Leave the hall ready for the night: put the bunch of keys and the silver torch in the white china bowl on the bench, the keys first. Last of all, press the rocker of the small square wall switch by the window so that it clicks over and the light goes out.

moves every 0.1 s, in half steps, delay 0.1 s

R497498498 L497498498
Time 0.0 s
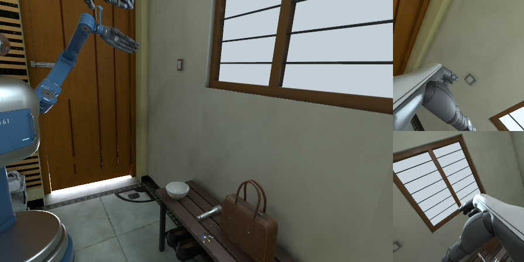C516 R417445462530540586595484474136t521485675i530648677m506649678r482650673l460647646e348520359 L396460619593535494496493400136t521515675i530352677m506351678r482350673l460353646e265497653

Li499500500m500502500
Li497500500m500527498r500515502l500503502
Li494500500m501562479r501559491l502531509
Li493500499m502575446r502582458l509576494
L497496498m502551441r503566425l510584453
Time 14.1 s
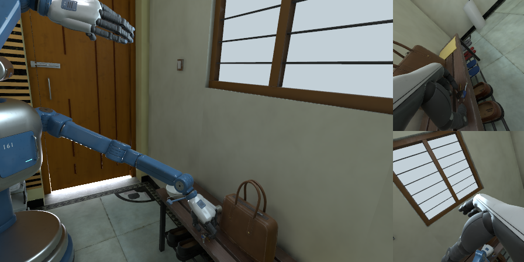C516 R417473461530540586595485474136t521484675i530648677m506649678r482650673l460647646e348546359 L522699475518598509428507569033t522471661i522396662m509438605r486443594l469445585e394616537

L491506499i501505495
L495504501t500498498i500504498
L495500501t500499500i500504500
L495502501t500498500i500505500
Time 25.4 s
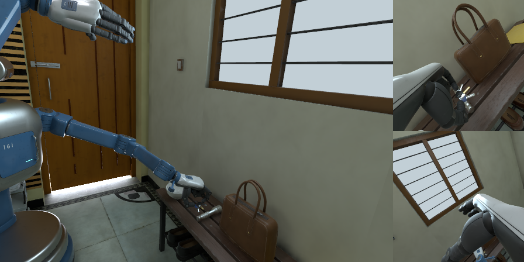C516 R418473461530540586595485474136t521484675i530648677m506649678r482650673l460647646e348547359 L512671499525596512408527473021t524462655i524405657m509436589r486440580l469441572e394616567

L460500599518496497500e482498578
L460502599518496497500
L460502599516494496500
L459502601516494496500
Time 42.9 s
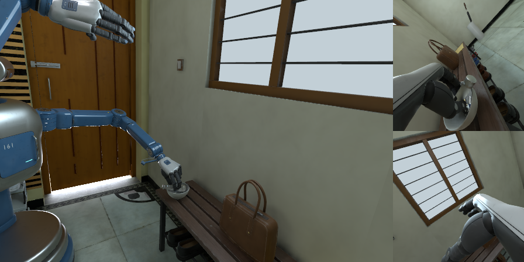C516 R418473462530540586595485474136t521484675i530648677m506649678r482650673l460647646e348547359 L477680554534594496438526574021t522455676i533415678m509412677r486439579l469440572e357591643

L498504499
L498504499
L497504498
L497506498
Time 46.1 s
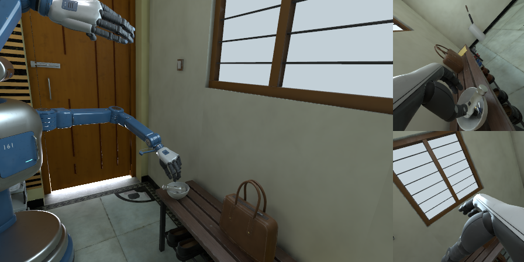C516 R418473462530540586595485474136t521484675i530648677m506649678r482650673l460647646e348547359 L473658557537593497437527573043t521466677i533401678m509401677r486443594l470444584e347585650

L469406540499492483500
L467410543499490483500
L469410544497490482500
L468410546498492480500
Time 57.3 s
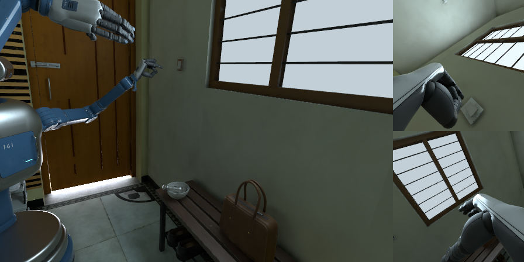C516 R418473462530540586595485474136t521484675i530648677m506649678r482650673l460647646e348547359 L435495657592490537495593536000t530438614i525432677m509438606r486443594l469445585e290594668

Li500502500
Lt500499511i499490503m500500505r500500501
Lt498509538i499463506m499496528r499503518l500503507
Lt494541558i500444504m497468558r498485555l500500537
Lt493573545i504438497m497424561r497444573l496465564
Lt495561519i507458494m499430536r497412552l491423553
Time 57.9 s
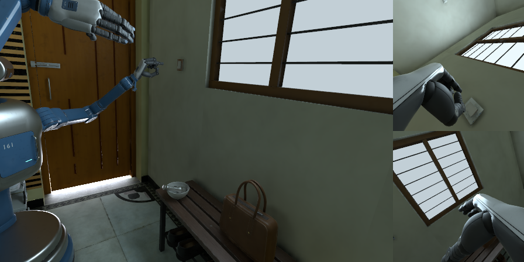C516 R418473462530540586595485474136t521484675i530648677m506649678r482650673l460647646e348547359 L435495657592490537495593536017t527450657i523394683m507431642r485445622l470449601e290594668

Lt498533500i505479495m500457508r498428518l493414516
Lt499512498m500480500r500469500
Lr500489498l500481492
Ll500495497
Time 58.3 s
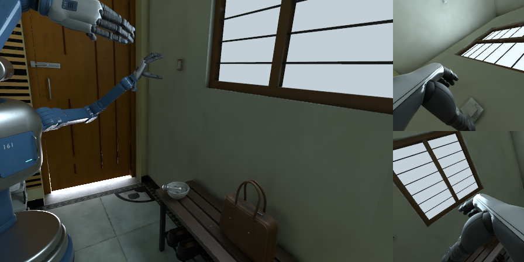C516 R418473462530540586595485474136t521484675i530648677m506649678r482650673l460647646e348547359 L435495657592490537495593536136t521515675i530352677m506354678r482355674l460356647e290594668

Lr500496499
hold
hold
hold
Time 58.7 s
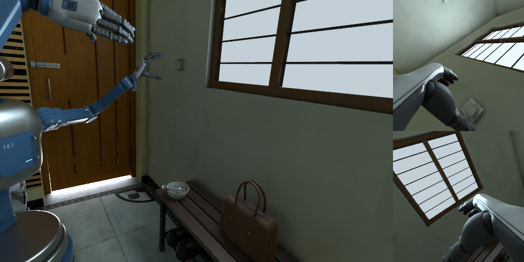C516 R418473462530540586595485474136t521484675i530648677m506649678r482650673l460647646e348547359 L435495657592490537495593536136t521515675i530352677m506351678r482350673l461356648e290594668

hold
hold
hold
hold
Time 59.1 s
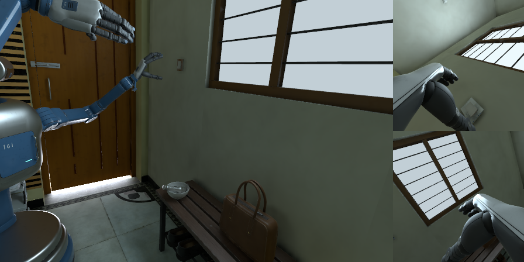C516 R418473462530540586595485474136t521484675i530648677m506649678r482650673l460647646e348547359 L435495657592490537495593536136t521516675i530352676m506351678r482350673l461356648e290594668

hold
hold
hold
hold
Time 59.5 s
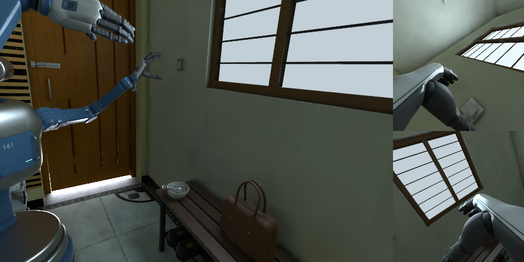C516 R418473462530540586595485474136t521484675i530648677m506649678r482650673l460647646e348547359 L435495657592490537495593536136t521515675i530352676m506351678r482350673l461356648e290594668

done
